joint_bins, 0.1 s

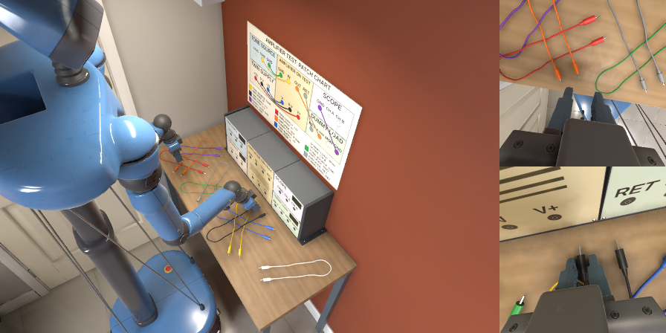R joints -20 1 81 -13 -55 27, 524 -95 18, 50 -2 -87, -3 -100 0, 20. L joints 12 -22 132 2 -102 -12, 315 258 151, 14 0 -99, -1 -100 0, 30. Torso joints 827. Base. Camera 10 -864 1318, 36 57 -74, 85 -53 0

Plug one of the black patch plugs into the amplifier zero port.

128 128 128 128 128 128 1 128 128 128 128 128 128 82 128 128 128 128
